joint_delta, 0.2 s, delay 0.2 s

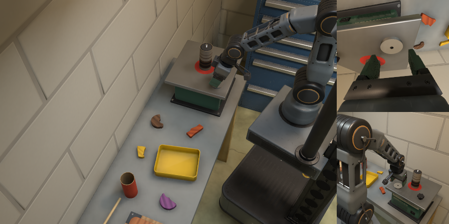R joints -21 -4 135 0 29 1, 389 127 205, 31 12 -94, -35 94 0, 70. Torso joints 479. Camera -132 1011 1287, 41 -45 -79, -77 -64 -4

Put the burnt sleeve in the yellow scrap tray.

R531448406487640527500
